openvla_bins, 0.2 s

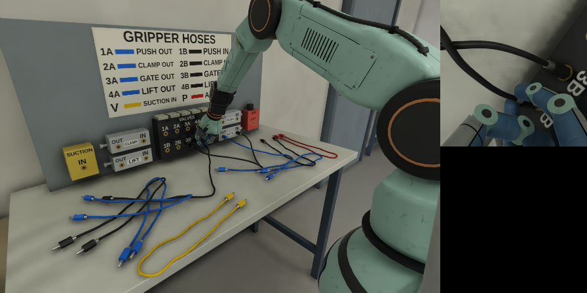R -66 -11 977, -28 70 65, -57 -67 47, 16, tips 0 28 100, 10 4 148, -9 3 148. Base. Camera 413, -1 -93 -37

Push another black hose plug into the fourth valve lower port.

126 126 131 128 128 128 22 128 128 128 128 128 128 128 128 128 128 128 128
